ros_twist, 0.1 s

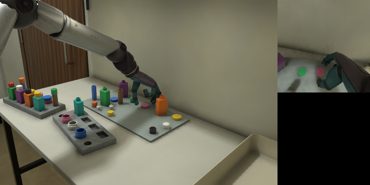R 731 8 35, 0 0 -100, 84 -55 0, 51, tips 15 14 124, 23 80 125, 7 80 125, -10 40 66, -22 39 59. Base. Camera 32 -572 430, 70 61 -37, 66 -75 1

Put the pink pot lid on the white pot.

twist: {linear: {x: 0.000, y: 0.001, z: -0.090}, angular: {x: 0.00, y: 0.00, z: 0.00}}
gripper: {position: 0.043}
thumb: {thumb_x: -0.001, thumb_y: 0.066, thumb_z: 0.000}
index: {index_x: 0.000, index_y: -0.060, index_z: 0.000}
middle: {middle_x: 0.000, middle_y: -0.060, middle_z: 0.000}
ring: {ring_x: 0.000, ring_y: 0.000, ring_z: 0.000}
little: {little_x: 0.000, little_y: 0.000, little_z: 0.000}
cmd_vel: {linear: {x: 0.000, y: 0.000}, angular: {z: 0.00}}
